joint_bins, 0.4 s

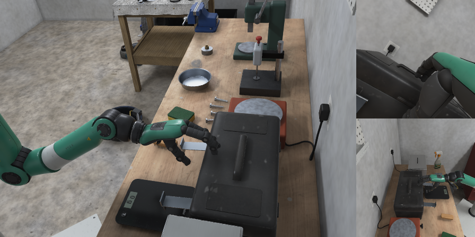R joints 32 -3 123 -19 -44 17, 574 -350 173, 46 -47 -76, 53 -54 65, 94, tips 22 0 153, 29 115 155, 6 114 155. Camera 263 -901 832, 33 70 -64, 86 -50 -10

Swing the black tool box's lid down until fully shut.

126 139 156 137 84 114 255 128 121 127 128 135 127 127 136 128
